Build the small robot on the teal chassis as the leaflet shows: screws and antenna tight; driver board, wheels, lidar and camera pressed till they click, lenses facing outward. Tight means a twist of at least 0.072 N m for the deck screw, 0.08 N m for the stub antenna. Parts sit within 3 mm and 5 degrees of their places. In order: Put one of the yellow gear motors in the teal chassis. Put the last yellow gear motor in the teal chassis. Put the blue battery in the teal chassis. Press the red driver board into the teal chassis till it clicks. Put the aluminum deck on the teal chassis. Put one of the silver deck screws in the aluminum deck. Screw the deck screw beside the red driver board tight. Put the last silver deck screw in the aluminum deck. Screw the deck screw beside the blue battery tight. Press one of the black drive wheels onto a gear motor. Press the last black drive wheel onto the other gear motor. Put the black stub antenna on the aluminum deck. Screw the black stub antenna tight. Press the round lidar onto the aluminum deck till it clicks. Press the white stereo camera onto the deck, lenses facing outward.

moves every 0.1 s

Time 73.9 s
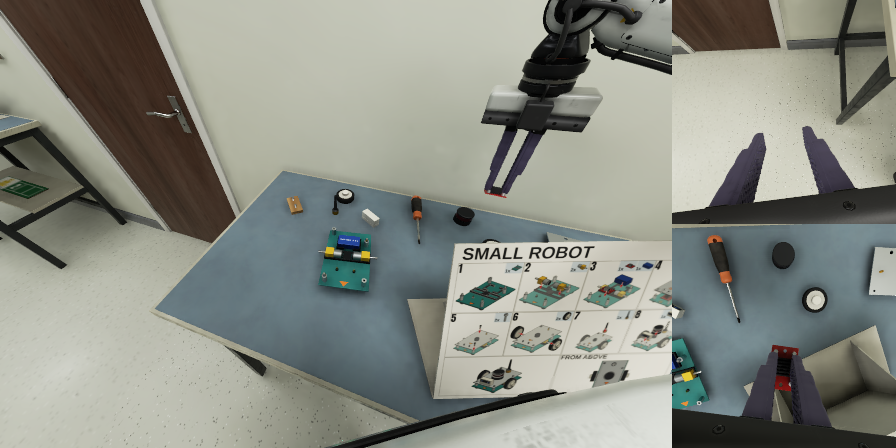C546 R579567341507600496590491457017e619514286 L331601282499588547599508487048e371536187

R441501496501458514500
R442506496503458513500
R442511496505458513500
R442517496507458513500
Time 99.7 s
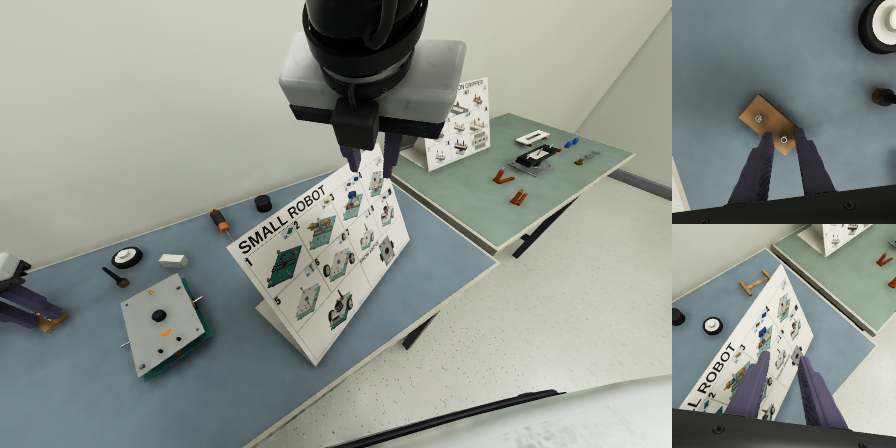C546 R515543321517582555595501470036e578483293 L342623295500600500585500552027e369538227

L500500500
hold
hold
hold
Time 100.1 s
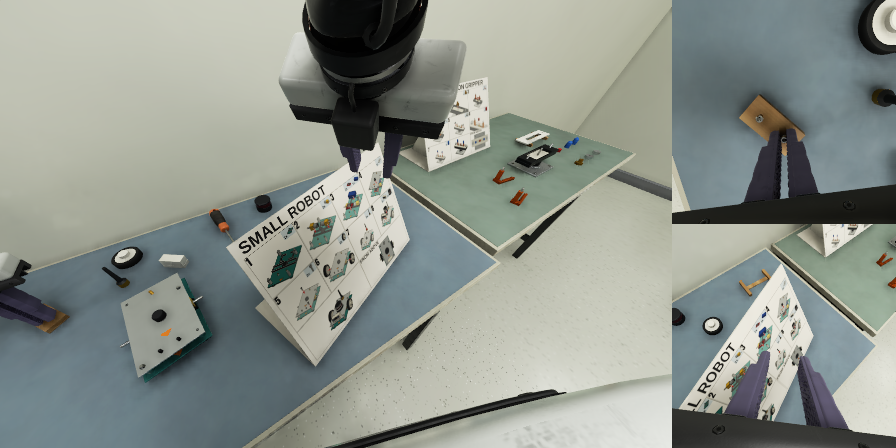C546 R515543321517582555595501470036e578483293 L342623295500600500585500552008e369538227

L500494500
L501485501
L508478507e499489500
L518475514
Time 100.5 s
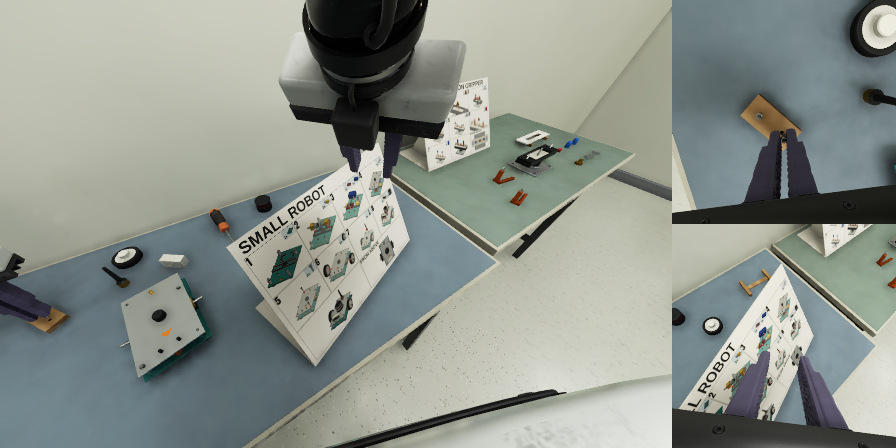C546 R515543321517582555595500470036e578483293 L343618296500600500585500553007e369536227

L531475521
L542480524
L548483522500499500500
L552486518
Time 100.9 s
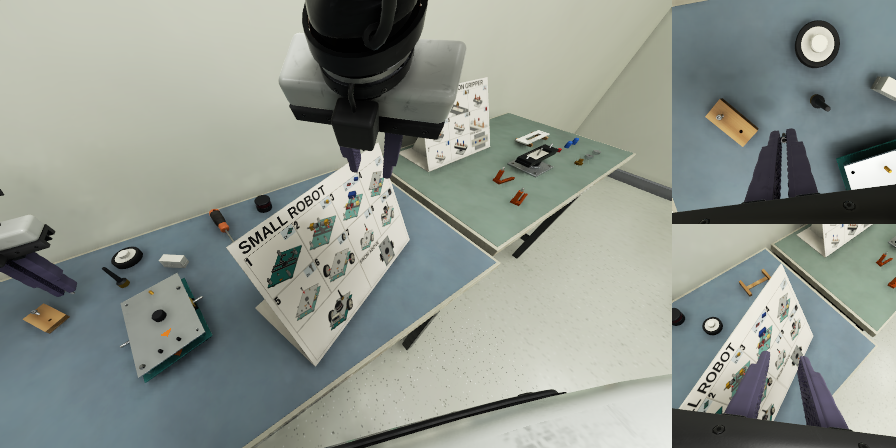C546 R515543321517582555595500470036e578483292 L360609306499600500585501553007e371533231

L554488513
L556490509
L556492503
L556492497500499499500e504494510
